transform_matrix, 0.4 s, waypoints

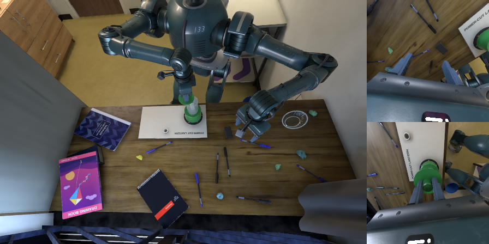R 351 94 218, 0 0 -100, -83 -56 0, 23. L 399 382 197, -1 0 -100, -51 -86 0, 77. Base. Camera 720 321 839, -36 -26 -90, -43 90 -9
right matrix: 0.564 -0.826 -0.002 0.351 -0.826 -0.564 0.004 0.094 -0.004 -0.001 -1.000 0.218; gripper: 0.023
left matrix: 0.860 -0.511 -0.007 0.399 -0.511 -0.860 0.003 0.382 -0.008 0.001 -1.000 0.197; gripper: 0.077
base: 0.000 0.000 0.000

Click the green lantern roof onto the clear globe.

right matrix: 0.565 -0.825 -0.001 0.337 -0.825 -0.565 0.005 0.114 -0.005 -0.002 -1.000 0.205; gripper: 0.000
